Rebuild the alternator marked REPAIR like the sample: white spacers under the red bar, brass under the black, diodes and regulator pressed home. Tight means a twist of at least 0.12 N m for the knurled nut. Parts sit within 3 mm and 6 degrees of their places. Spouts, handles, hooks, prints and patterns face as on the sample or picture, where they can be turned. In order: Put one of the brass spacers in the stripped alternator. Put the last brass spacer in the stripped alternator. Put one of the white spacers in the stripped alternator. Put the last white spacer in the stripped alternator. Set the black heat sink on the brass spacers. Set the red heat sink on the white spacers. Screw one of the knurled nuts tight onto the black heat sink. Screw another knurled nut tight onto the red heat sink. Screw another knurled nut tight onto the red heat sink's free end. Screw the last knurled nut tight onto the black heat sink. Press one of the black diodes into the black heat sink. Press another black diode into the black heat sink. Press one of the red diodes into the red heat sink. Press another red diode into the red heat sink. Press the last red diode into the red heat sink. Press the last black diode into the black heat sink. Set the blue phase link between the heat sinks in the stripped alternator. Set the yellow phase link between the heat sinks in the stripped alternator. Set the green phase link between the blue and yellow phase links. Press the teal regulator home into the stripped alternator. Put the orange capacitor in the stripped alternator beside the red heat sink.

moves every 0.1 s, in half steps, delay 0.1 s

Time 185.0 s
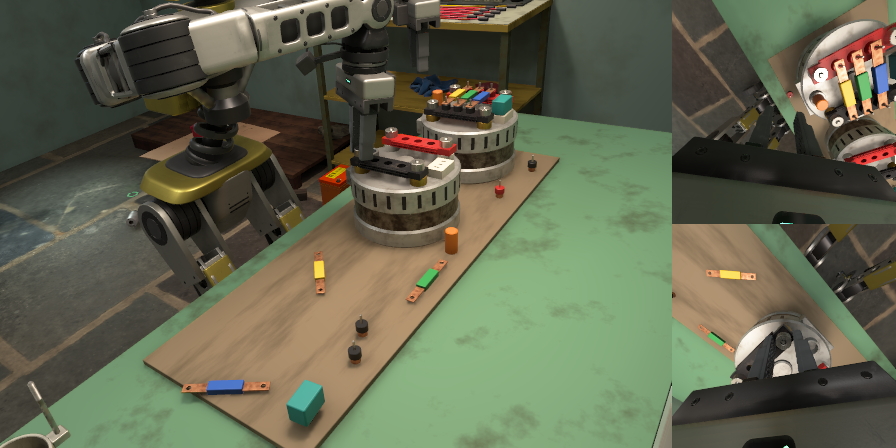C531 R501588450491600497463500593026e447535411 L532578522500600499522500402029e538540593

R498498499506494479500
R500498500505482488500
R502500501503480497500
R500500500500488500500
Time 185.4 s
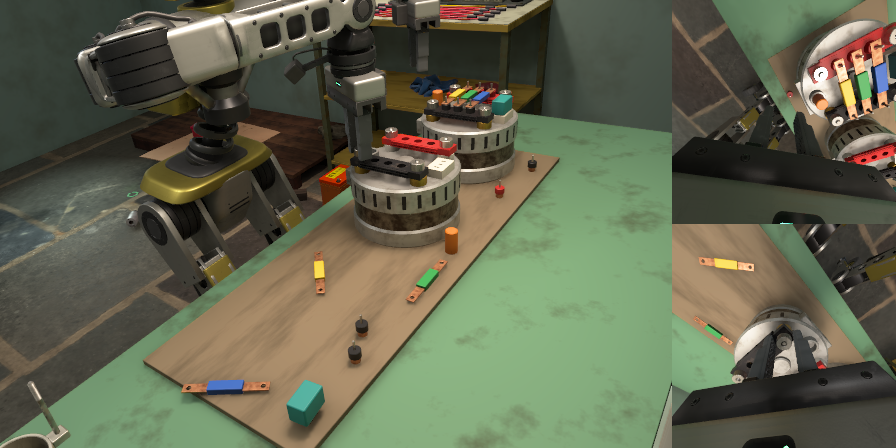C531 R501588450501600501455500589026e442536408 L532578522500600499522500402029e538540593

hold
hold
R500500500500500500488
hold
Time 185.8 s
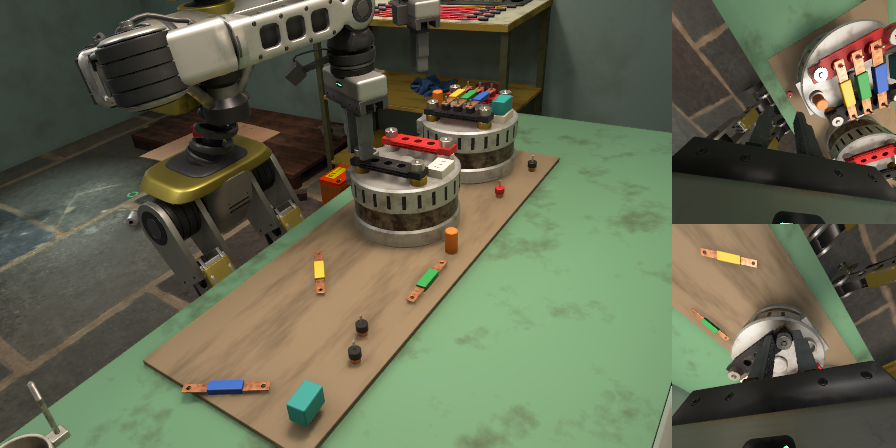C531 R501588450501600500453500588023e442536408 L532578522500600499522500402029e538540593

hold
hold
R500500500500500500493
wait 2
R500500500500546500500
R500500500500592500500e499482504
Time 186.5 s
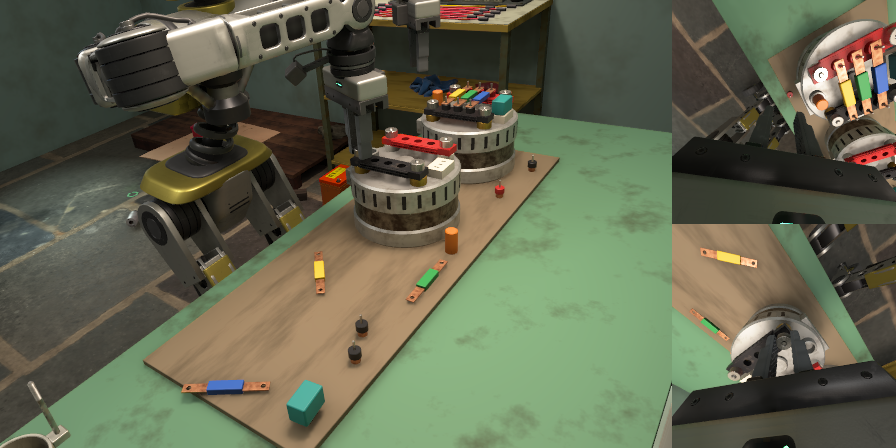C531 R501588450501600500465500594019e442536408 L532578522500600500522500402029e538540593

R500500500502608501500
R500500500502608501500
R500500500500610500500
R500500500500610500500e499484504
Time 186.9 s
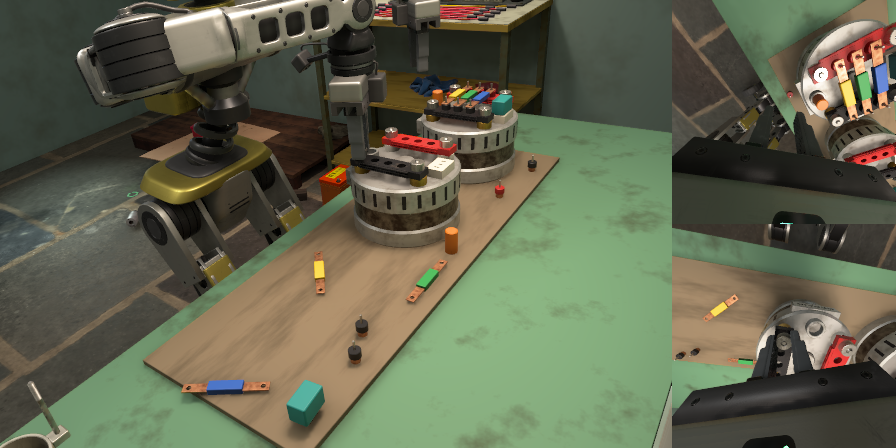C531 R501588450500600500544500590019e442533408 L532578522500600500522500402029e538540593

R500500500500610500500
R500500500500610500500
R500500500501610498500e496480505
R500500500501608498500
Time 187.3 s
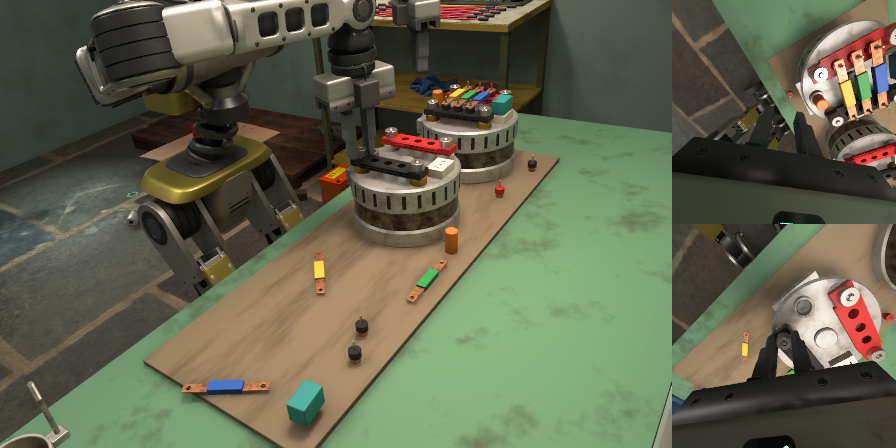C531 R501588450500600499598500519019e442529410 L532578522500600500522500402029e538540593

R500500500500608500500
R500500500500610500500
R500500500501610498500e496480507
R500500500501610498500
